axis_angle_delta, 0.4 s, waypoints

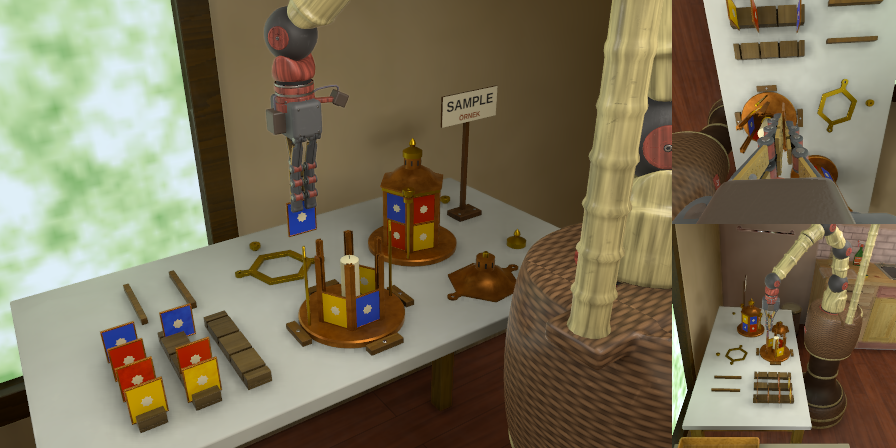R 487 301 1018, 1 1 -100, 100 -3 1, 3. Base. Camera -402 743 1444, 78 -45 -43, -52 -86 -5

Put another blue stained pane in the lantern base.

position: 0.0 -6.0 -0.4; rotation: -0.97 0.24 -0.06 0.5; gripper: 0.0
base: 0.0 0.0 0.0
